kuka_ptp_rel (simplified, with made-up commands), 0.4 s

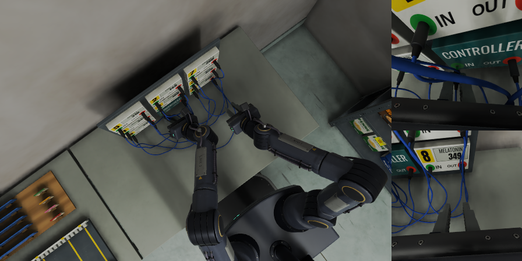R joints -31 19 -21 113 -71 18 69, 552 -170 112, 71 -1 -71, 0 -100 0, 22. L joints -30 52 -3 78 -79 49 66, 667 46 75, 71 29 -65, 0 -91 -41, 10. Torso joints 445. Base. Camera 436 59 1260, 11 -6 -99, -60 -80 -2

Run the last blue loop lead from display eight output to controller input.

R: PTP_REL {A1 0.20, A2 0.26, A3 0.08, A4 -0.23, A5 0.21, A6 -0.09, A7 -0.21}
L: PTP_REL {A1 1.39, A2 2.43, A3 0.45, A4 -4.91, A5 1.41, A6 -0.08, A7 -3.42}
L: GRIP(0.0)
